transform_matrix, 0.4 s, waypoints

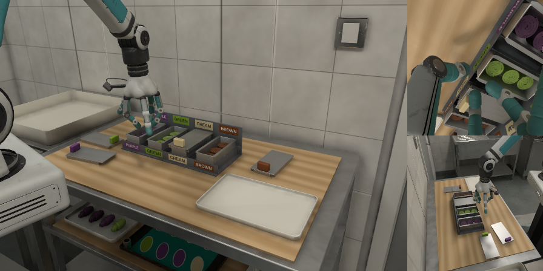R 522 164 138, 4 -1 -100, 98 -21 4, 30, tips 0 -23 146, 113 -37 129, 13 19 147, -13 18 147, -113 -37 129. Base. Camera -31 -641 492, 65 65 -39, 70 -71 -2
matrix: 0.211 0.977 0.042 0.522 0.978 -0.210 -0.015 0.164 -0.006 0.044 -0.999 0.138; gripper: 0.030; thumb: 0.000 -0.023 0.146; index: 0.113 -0.037 0.129; middle: 0.013 0.019 0.147; ring: -0.013 0.018 0.147; little: -0.113 -0.037 0.129
base: 0.000 0.000 0.000

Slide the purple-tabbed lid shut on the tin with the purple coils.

matrix: 0.622 0.783 0.020 0.453 0.783 -0.622 -0.006 0.271 0.007 0.019 -1.000 0.138; thumb: 0.000 -0.023 0.147; index: 0.113 -0.037 0.130; middle: 0.013 0.018 0.146; little: -0.113 -0.036 0.129
